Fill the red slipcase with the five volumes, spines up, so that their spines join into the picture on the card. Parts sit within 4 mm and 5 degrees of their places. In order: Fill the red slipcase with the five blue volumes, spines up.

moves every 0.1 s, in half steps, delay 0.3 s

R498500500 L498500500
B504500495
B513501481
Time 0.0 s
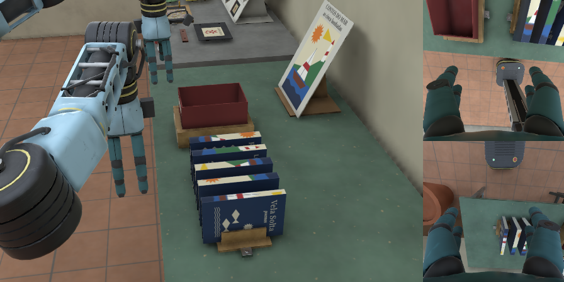C533 R459618417500600500477500597112t519434631i519566631m481566631r481434631e448575343 L462617519500600500523500403112t519566631i519434631m481434631r481566631e392574547

B525501462
B536500447
B543500438
B544500436
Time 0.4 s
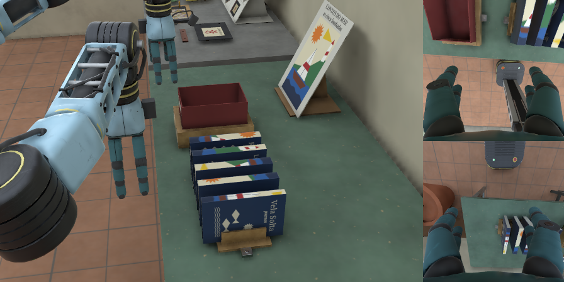C533 R462617413500600500483500598112t519434631i519566631m481566631r481434631e448575340 L471617515500600500517500402112t519566631i519434631m481434631r481566631e404574546

B539500441
B531501453
B520501470
hold
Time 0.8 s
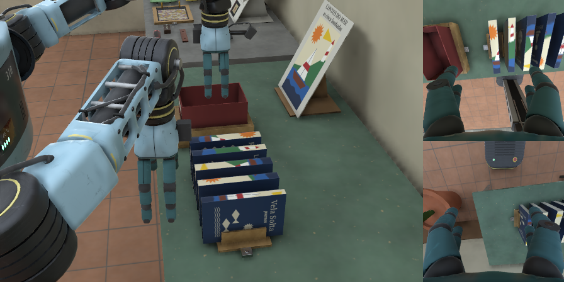C533 R478618398499600500501500600112t519434631i519566631m481566631r481434631e449575328 L505618496499600500499500400112t519566631i519434631m481434631r481566631e442574539

hold
hold
hold
hold
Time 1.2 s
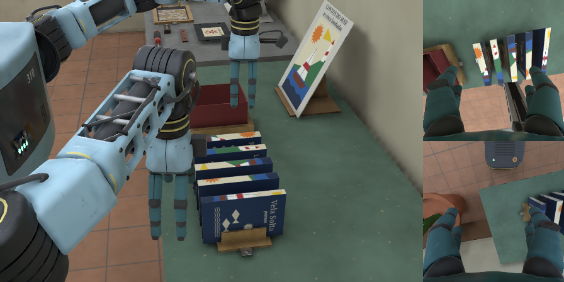C533 R480618393500600500506500600112t519434631i519566631m481566631r481434631e448575324 L512617490500600500494500400112t519566631i519434631m481434631r481566631e452574536

hold
hold
hold
L498500489500498500500t500492500i500508500m500508500r500492500
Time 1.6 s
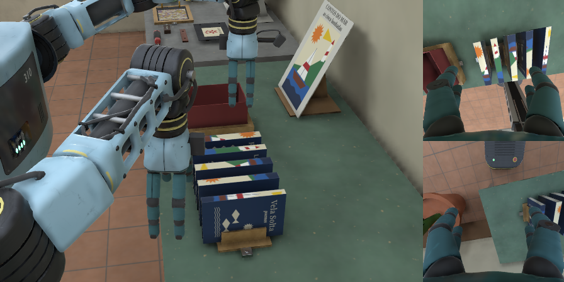C533 R480618393500600500506500600112t519434631i519566631m481566631r481434631e448575325 L512617490500600500494500400112t519566631i519434631m481434631r481566631e452574536

L500502474500496500500t500488500i500512500m500512500r500488500
L501504445500490500500t500488500i500512500m500512500r500488500
L499506421500484500500t500489500i500511500m500511500r500489500
L498506404500482500500t500489500i500511500m500511500r500489500
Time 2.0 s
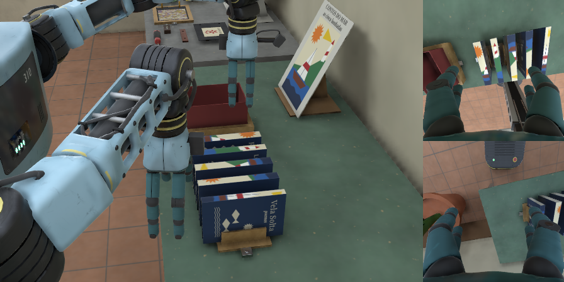C533 R480618393500600500506500600112t519434631i519566631m481566631r481434631e448575325 L512617489500600500495500400108t519562631i519437631m481437631r481563631e452574536

L499508398500482500500t500489500i500511500m500511500r500489500
L499508398500482498500t500489500i500511500m500511500r500489500
L500506403498482498500t500489500i500511500m500511500r500489500
L499504421498484498500t500489500i500511500m500511500r500489500
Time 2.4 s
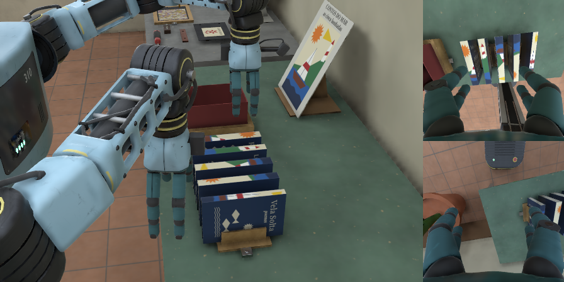C533 R480618393500600500506500600112t519434631i519566631m481566631r481434631e448575325 L512618474499600500505500400076t519545631i519453631m481453631r481547631e459573527

L499504445t500488500i500511500m500511500r500489500
L497504471500494500500t500489500i500512500m500512500r500488500
L498502489t500494500i500511500m500511500r500489500
Lt500496500i500506500m500506500r500494500
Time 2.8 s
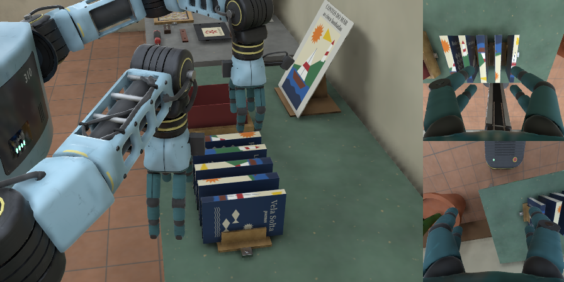C533 R480618393500600500506500600112t519434631i519566631m481566631r481434631e448575325 L513619459500600500514500401051t519532631i519465632m481465632r481535631e465572518

Lt500496499i500504499m500504499r500496499
L498500500t500499500
L498502500
L496516499t500501500
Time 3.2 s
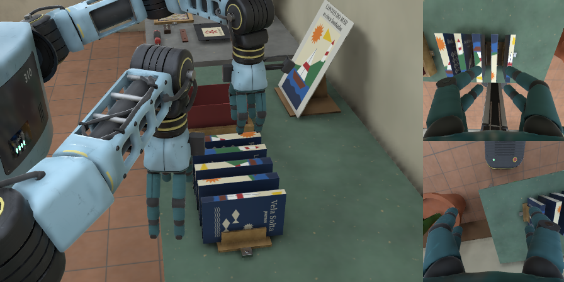C533 R480618393500600500506500600112t519434631i519566631m481566631r481434631e448575325 L513619458500600501515501401035t519526631i519474632m481474632r481526632e465572517

L494538499e499508506
L490576498e500522510
L486608498498502500500
L482626497
L482626497
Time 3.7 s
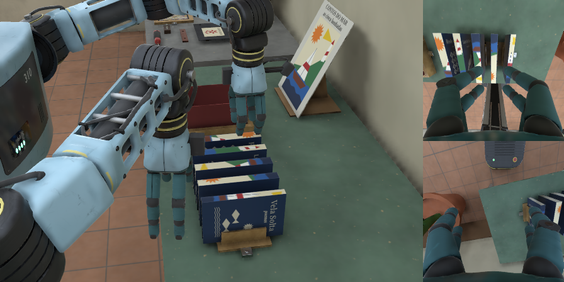C533 R480618393500600500506500600112t519434631i519566631m481566631r481434631e448575325 L513623458500600501515501401033t519525631i519475631m481475631r481525631e465573517

L488616498
L492602499
L496574499
L498546502
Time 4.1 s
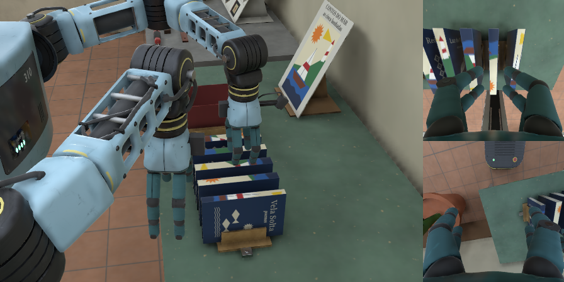C533 R480618393500600500506500600112t519434631i519566631m481566631r481434631e448575325 L510644457500600500514500401033t519525631i519475631m481475631r481525631e466582519

L498520502
hold
hold
hold
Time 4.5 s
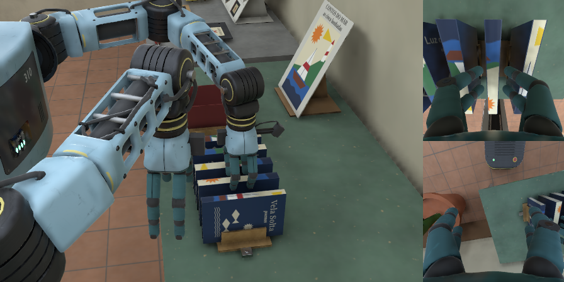C533 R480618393500600500506500600112t519434631i519566631m481566631r481434631e448575325 L510656457500600500514500401033t519525631i519475631m481475631r481525631e467586518

hold
hold
hold
L496500499
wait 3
Lt500494500i500505500m500505500r500495500
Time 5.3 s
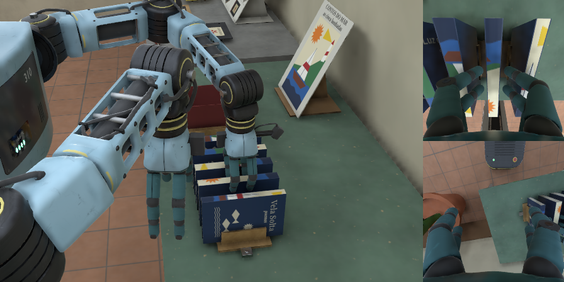C533 R480618393500600500506500600112t519434631i519566631m481566631r481434631e448575325 L510657457500600500514500401033t519525631i519475631m481475631r481525631e467586518

Lt500496500i500503500m500503500r500497500
L498498502t500488496i500518494m500518494r500482494
Lt500495500i500504500m500504500r500496500
Li500503501m500503501r500498501
Lt500494498i500510497m500510497r500490497
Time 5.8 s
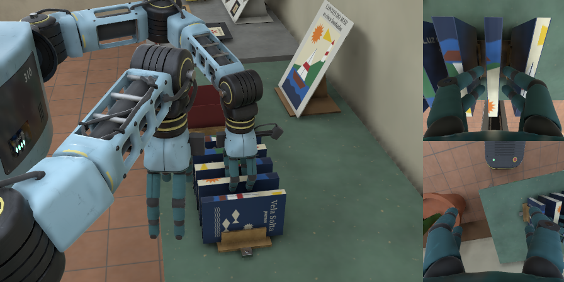C533 R480618393500600500506500600112t519434631i519566631m481566631r481434631e448575325 L510657457500600500514500401026t519521631i519479631m481479631r481521631e467586518

Lt500482491i500528486m500528486r500472486
Lt500472484i500540473m500540473r500460473
L498498500t500474485
L498486500
